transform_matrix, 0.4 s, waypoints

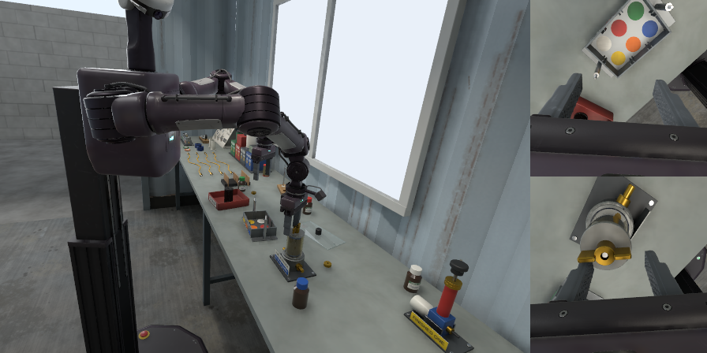R 516 5 155, 0 0 -100, -55 -84 1, 57. L 419 288 242, 0 0 -100, -57 -82 0, 80. Base. Camera 360 -848 626, 6 94 -32, 100 -4 7
right matrix: 0.837 -0.547 -0.005 0.516 -0.547 -0.837 -0.004 0.005 -0.002 0.006 -1.000 0.155; gripper: 0.057
left matrix: 0.820 -0.572 0.000 0.419 -0.572 -0.820 0.000 0.288 0.000 0.000 -1.000 0.242; gripper: 0.080
base: 0.000 0.000 0.000

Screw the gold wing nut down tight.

right matrix: 0.844 -0.536 0.003 0.534 -0.536 -0.844 0.000 0.008 0.003 -0.002 -1.000 0.155; gripper: 0.058
left matrix: 0.820 -0.572 0.000 0.420 -0.572 -0.820 0.000 0.288 0.000 0.000 -1.000 0.242
